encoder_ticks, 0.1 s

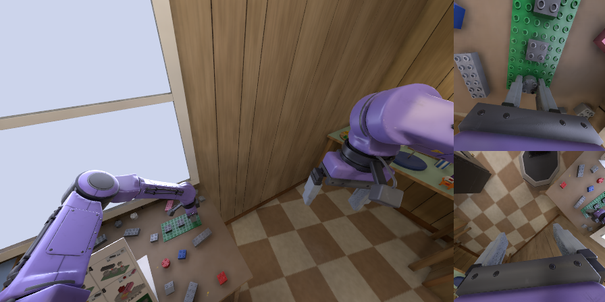R joints 152 54 61 118 -10 -118 97, 373 -201 489, 0 0 -100, 0 100 0, 94. L joints 94 32 40 80 -62 -51 -1, 525 246 30, 0 0 -100, 82 57 0, 30. Torso joints 825. Base. Camera 136 12 794, 78 10 -61, 13 -99 0
3777,2662,2740,3388,1937,701,3148,94,3113,2408,2507,2963,1346,1468,2038,30,825,0,0,2048

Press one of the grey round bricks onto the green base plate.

3777,2661,2740,3388,1937,702,3147,94,3103,2402,2508,2953,1345,1474,2035,20,825,0,0,2048
